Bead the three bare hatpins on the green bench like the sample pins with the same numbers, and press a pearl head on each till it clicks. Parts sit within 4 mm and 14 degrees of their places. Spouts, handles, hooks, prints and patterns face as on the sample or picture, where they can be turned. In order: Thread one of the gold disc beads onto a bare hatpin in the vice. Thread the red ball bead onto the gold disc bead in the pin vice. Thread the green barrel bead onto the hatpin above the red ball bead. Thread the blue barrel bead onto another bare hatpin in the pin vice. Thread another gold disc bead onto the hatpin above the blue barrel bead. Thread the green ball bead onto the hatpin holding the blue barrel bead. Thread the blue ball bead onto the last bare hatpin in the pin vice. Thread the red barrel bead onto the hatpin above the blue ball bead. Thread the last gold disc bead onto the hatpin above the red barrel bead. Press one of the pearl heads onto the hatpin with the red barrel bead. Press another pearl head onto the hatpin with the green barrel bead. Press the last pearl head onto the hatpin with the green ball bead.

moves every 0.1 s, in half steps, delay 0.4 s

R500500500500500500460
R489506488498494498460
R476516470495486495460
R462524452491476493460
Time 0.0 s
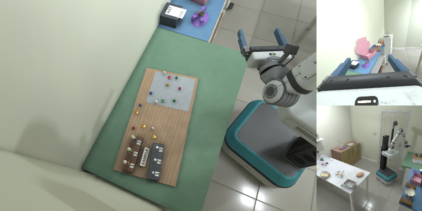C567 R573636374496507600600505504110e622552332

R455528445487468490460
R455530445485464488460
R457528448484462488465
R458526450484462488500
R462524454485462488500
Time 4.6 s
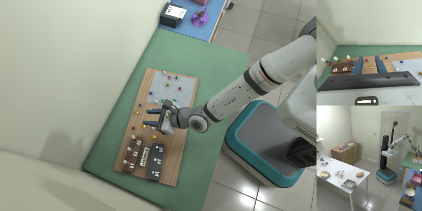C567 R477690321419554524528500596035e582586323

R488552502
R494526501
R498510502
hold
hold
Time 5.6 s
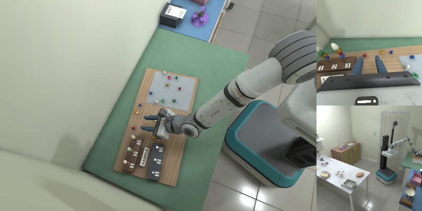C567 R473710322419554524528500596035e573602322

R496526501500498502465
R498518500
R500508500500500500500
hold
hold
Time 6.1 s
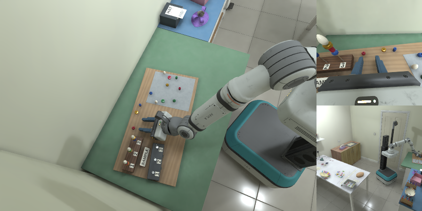C567 R470719323419554524528500596035e570610322

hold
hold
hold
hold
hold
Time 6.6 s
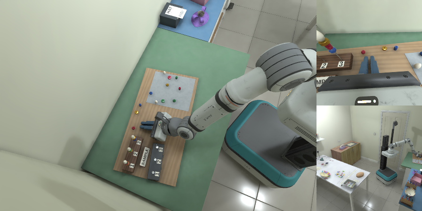C567 R470720323419554524528500596000e569611322

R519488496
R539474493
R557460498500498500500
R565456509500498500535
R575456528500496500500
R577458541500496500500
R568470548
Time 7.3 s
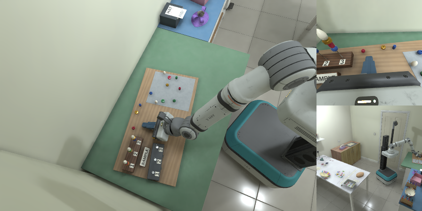C567 R475716322419554523528500596000e572605321

R553486543500498498500
R530506532
R513518522
R503518508
hold
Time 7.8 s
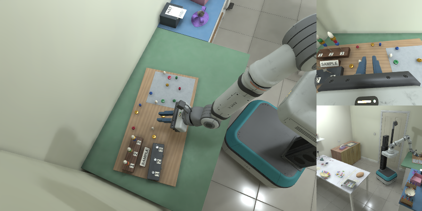C567 R492707330418554521525500597026e578590327

hold
hold
hold
R494514503
R485528504
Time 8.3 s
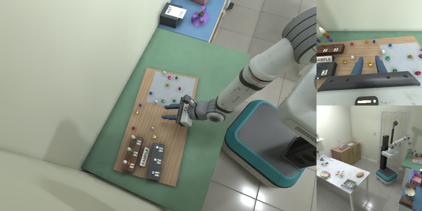C567 R495710334419554521524500597035e577591328

R485538504
R488536502
R496534501
R496528501
R500516500
R500506500
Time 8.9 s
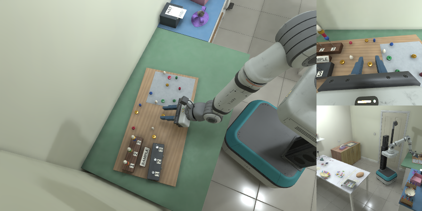C567 R493715335419554521524500597035e574597328

hold
hold
R500500500
R500502500500500500465
hold
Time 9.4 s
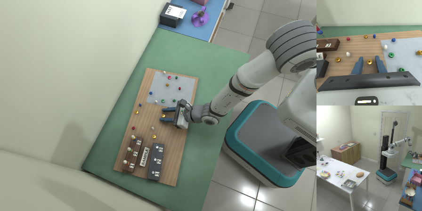C567 R492720335419554521524500597035e572601328

hold
hold
hold
hold
hold
hold
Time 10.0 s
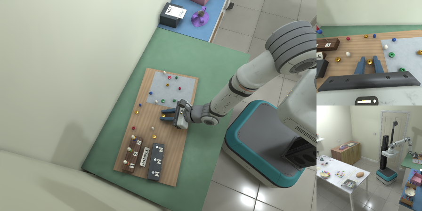C567 R492720335419554521524500597016e572601328

R502476498
R505450491
R511430467
R514428441500498500500
R514434415
R511442403500496500500
R505454392500496500500
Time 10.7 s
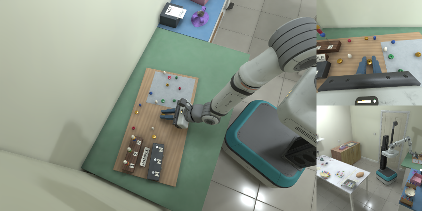C567 R493714334419554521524500597015e576594327

R495460388500496500500
R487464387498496500500
R479466388498494500500
R470470391
R464476394500496500500
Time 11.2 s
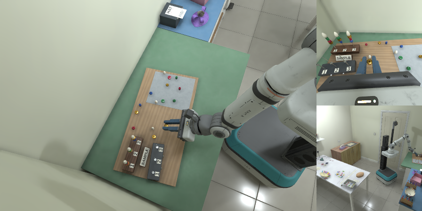C567 R495700311418554519522500598015e586585314

R461482404
R459488418500496502500
R466500439
R475508460
R487508480
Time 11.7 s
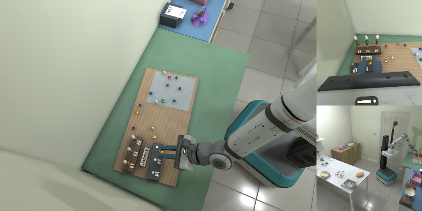C567 R488692284418555516519500598015e589589303

R495502493500500500500
hold
R500498502
hold
hold
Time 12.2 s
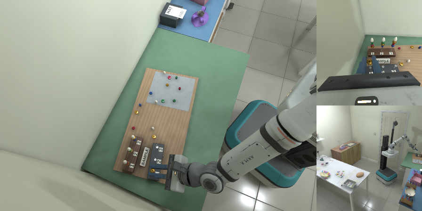C567 R482693272417554515517500598015e587595299

hold
R500504502
R500508502
R500512502
R500512500
R500512500
R500510500
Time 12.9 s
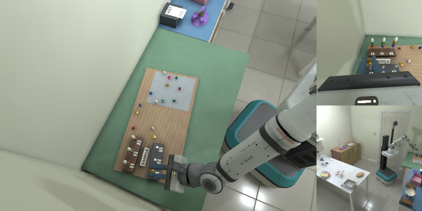C567 R482693273417554515518500598015e587596299

hold
hold
hold
R500520500
R500538500
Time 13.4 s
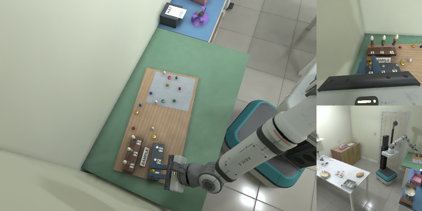C567 R482696273417554515517500598015e586597298

R500548500
R500538500500500500520
R502522500
R502510500
hold
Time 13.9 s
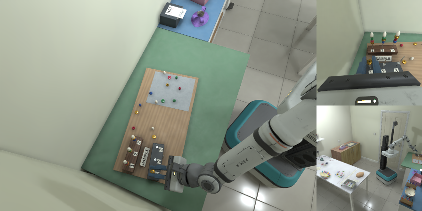C567 R481702273417554515518500598015e584601297

hold
hold
hold
hold
R500478500
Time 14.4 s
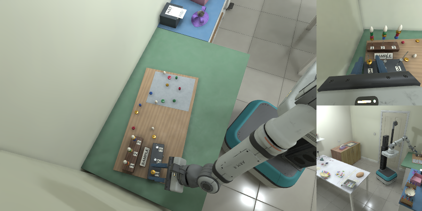C567 R482705273417554515517500598035e583604297

R498456502
R484444516
R471454538500500498494
R460466569500498498500
R463474592500496498500
R473484609500496498500
R482492615498496498500
R490498618498496498500
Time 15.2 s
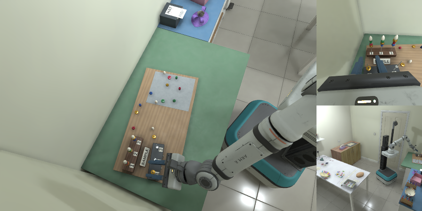C567 R478695277418555514517500598035e584597303

R488504615501496496500
R476518600501496496500
R461534579
R454554554500498498500
R455566532500498498500
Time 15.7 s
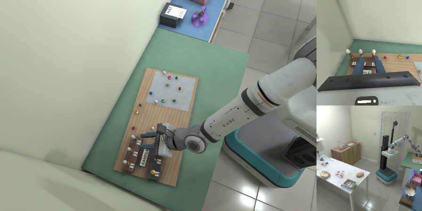C567 R472693305418556511513500599029e580590320

R470564516
R483550506
R496526501
hold
R500500498
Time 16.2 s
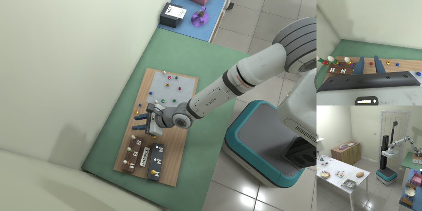C567 R463704320419558509511500599029e572602327

hold
hold
R494514501
R486528502498498498500
R484540502499498496500
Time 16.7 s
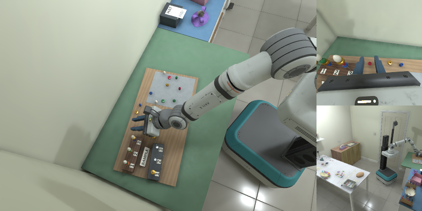C567 R462709321419558509511500599029e570605327

R488538502499500496500
R494534499501500496500
R498528500500500498470
R498516500
R500510500
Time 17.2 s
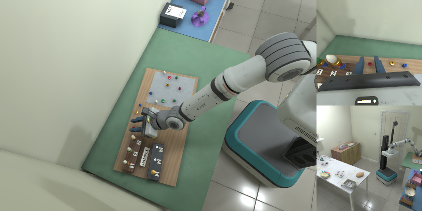C567 R459715321420560508510500599029e568611327

hold
R500500500
hold
hold
hold
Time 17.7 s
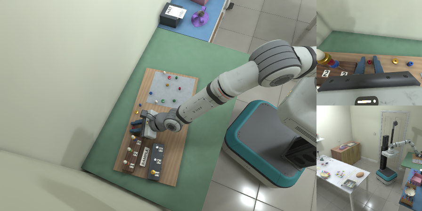C567 R459720321421561508510500599014e567615327

hold
R502476500
R506450499
R515418496
R525406491500502500500
R539402479500504500500
R553412465
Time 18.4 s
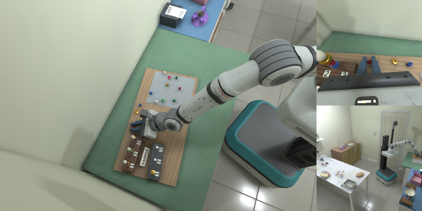C567 R459716321421560508510500599013e568611327

R561434440500504500500
R559456421500506500500
R549478404
R536488396500504500500
R523498390500504500500
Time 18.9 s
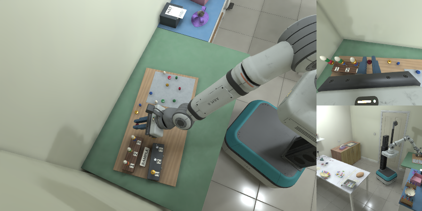C567 R469694314421560510513501599013e578591324

R515500387500504500500
R512502395
R512500409498502500500
R515504433
R516508456
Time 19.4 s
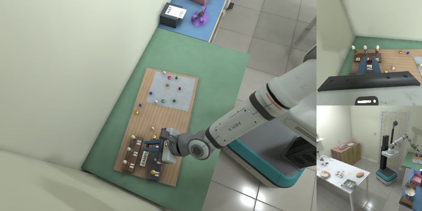C567 R478691288421560513517500599013e585590309

R513508480
hold
hold
hold
R500502500
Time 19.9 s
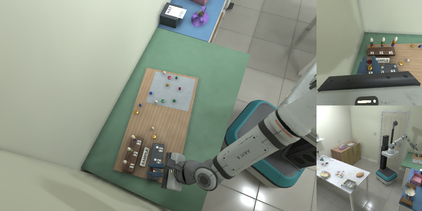C567 R481692273421560513518501598013e587594300

R500506502
R500510502
R500512502
R500512500
R500510500
R500506500
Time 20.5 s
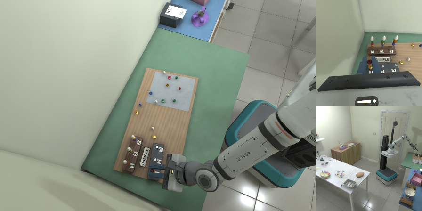C567 R481694273421560513517501598013e587595300

R500504500
hold
hold
hold
R500516500
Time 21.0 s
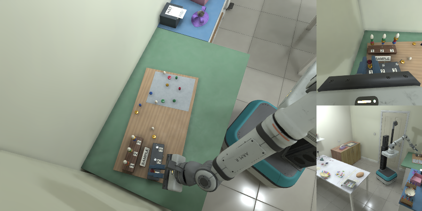C567 R481696273421560513517501598013e586596300

R500530500
R500538500
R500528500500500500520
R500518500
hold
R500500500
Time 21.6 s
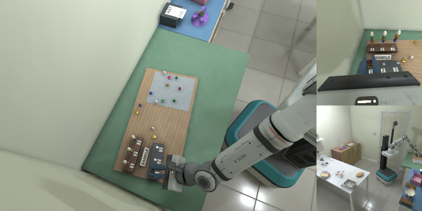C567 R481701273421560513517501598013e584599299

hold
hold
hold
hold
R522498503
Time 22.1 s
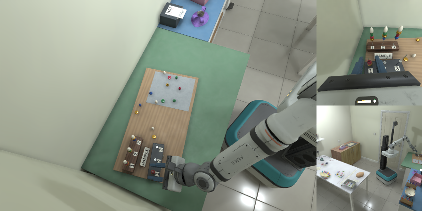C567 R481703273421560513517501598033e584601298

R545496512
R557494540502502500500
R555496572502504500495
R547500601500506500500
R541500615500508502500
R534500622500510502500
R530500621502510502500
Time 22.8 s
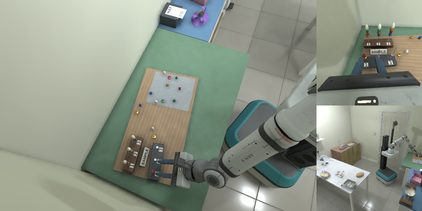C567 R491702280421560515518500598033e587593301

R528502623502510500500
R526502623502512502500
R526502625502512502500
R524502624502512502500
R524502624502512502500
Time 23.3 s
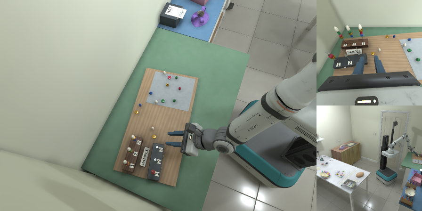C567 R500702309422559520525501597028e586585314

R522504622502512502500
R522504622502512502500
R522504622502512502500
R522506624502510502500
R520508622502510502500
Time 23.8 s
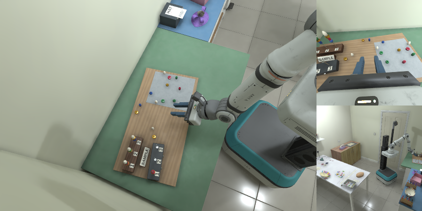C567 R506703340423557528535500594028e584582330

R517512613500508500500
R513516601500506500500
R508520576
R503522551
R501514524
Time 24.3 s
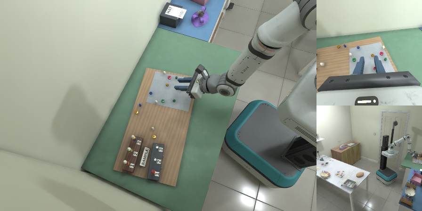C567 R511705370425556535543500590028e581582348

hold
hold
hold
hold
R492512501
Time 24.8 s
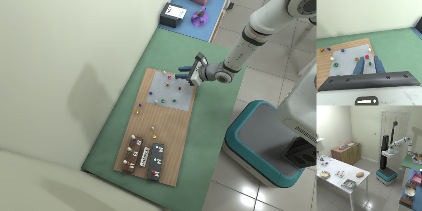C567 R512709382425556536544500590028e580586357

R485526504
R485538506
R489536505
R496532501
R496526501500500500471
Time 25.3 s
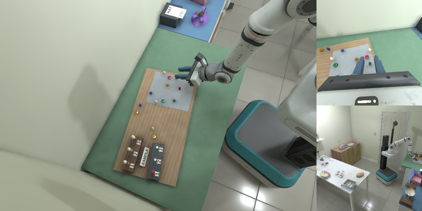C567 R511711382425556536544500590028e578588357

R498518500
R500510500
hold
hold
hold
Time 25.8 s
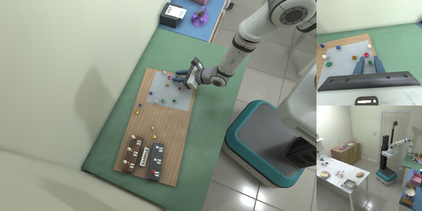C567 R509719383426556536544500590027e574595358

hold
hold
R501476496
R500454488
R497438461
R493440434500498500500
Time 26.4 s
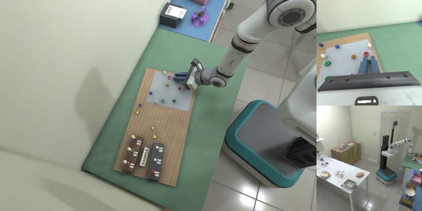C567 R509719383425556536544500590010e574595358

R488448410500496500500
R486456397500494500500
R485466389500492500500
R483470387500490500500
R483474387500490500500
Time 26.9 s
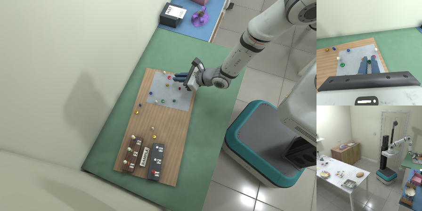C567 R508706371425556535543500590010e580584349

R481476386500490500500
R479478386500490500500
R477480386500490500500
R475480386500488500500
R475482388500488500500
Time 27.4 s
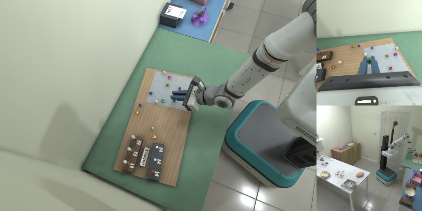C567 R503699343423556530536500593010e585580332

R473482387498490500500
R471484387498490502500
R469484387500490500500
R466486391500490500500
R462486390500492500500
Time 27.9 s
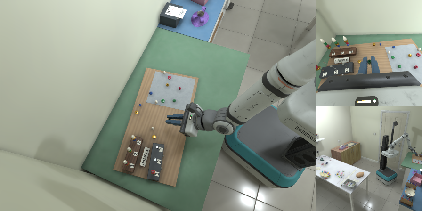C567 R497694315420556523527500596010e588581318

R460490394500492500500
R459492402500494500500
R463496414498494502500
R470504435
R478510457
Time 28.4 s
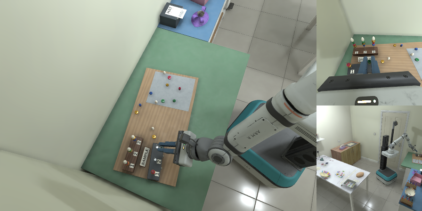C567 R488691287419556517520500598010e589587306

R489508478
hold
R500498500
hold
hold
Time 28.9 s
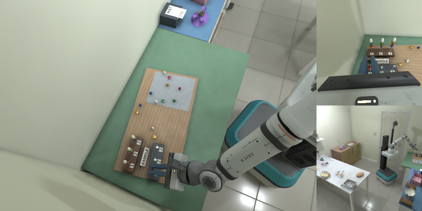C567 R481692273418556514518501598010e587595299

R500500500
hold
R500504500
R500508500
R500512500
R500512500
R500510500
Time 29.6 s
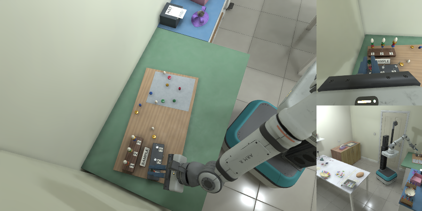C567 R481692273418555514518501598010e587595299

R502510502
hold
hold
R500500500
hold
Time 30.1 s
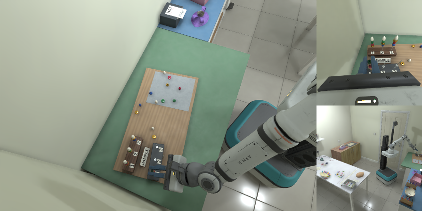C567 R481695273418555514518501598010e586596299

hold
R500516500
R500528500500500500519
R500526500
hold
hold
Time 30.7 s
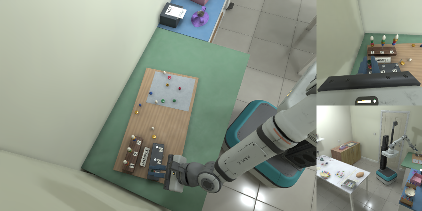C567 R481696273418555514518501598010e586597299

hold
hold
R501480504
R502462512
R499456536
R494468562500500500496
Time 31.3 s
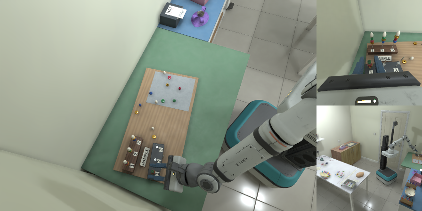C567 R481699273418555514518501598029e585599298

R486486589
R484500605502502500500
R483512613502504500500
R483518613
R483520613500504502500
